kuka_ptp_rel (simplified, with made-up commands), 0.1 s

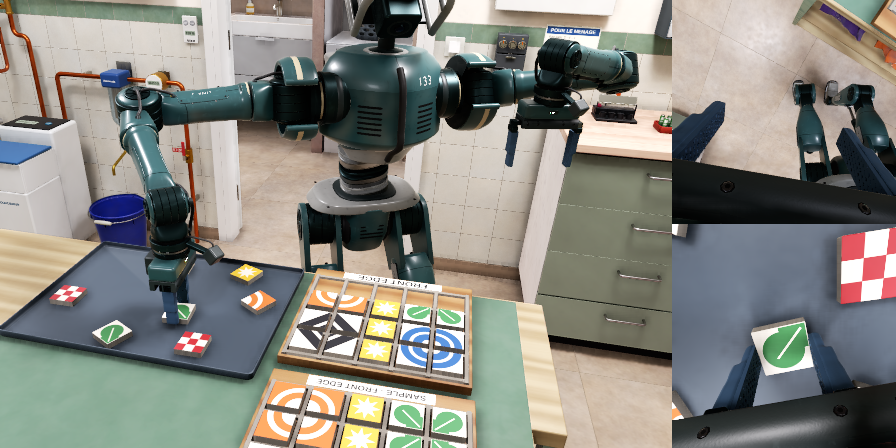R joints 94 88 -110 101 -93 75 -57, 363 -498 23, 0 -1 -100, 94 -35 0, 47. L joints 117 65 -90 128 -66 102 -126, 320 241 244, 0 1 -100, -22 -98 0, 110. Torso joints 403. Base. Camera 1247 -456 640, -85 25 -46, 26 96 3

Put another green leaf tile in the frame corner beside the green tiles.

R: PTP_REL {A1 0.64, A2 0.56, A3 0.97, A4 0.61, A5 0.15, A6 1.61, A7 -0.02}
R: GRIP(38.0)
